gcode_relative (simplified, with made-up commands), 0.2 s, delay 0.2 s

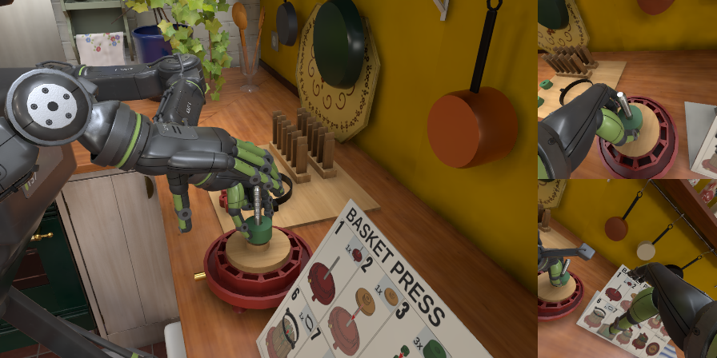R 478 -280 1222, 31 11 -94, 89 32 33, 96, tips 15 -12 123, 21 106 124, 4 106 125, -13 107 122, -28 104 102. L 515 -97 1045, 31 -28 -91, -64 -76 1, 28, tips 15 -16 124, 16 -73 125, 7 -45 62, -10 -43 56, -22 -42 51. Base. Camera 519 -701 1502, 2 86 -51, 100 -3 -1

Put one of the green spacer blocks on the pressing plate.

T2 G91 G1 X0.0 Y0.0 Z0.0 A0.0 B0.0 C0.0 S12.8
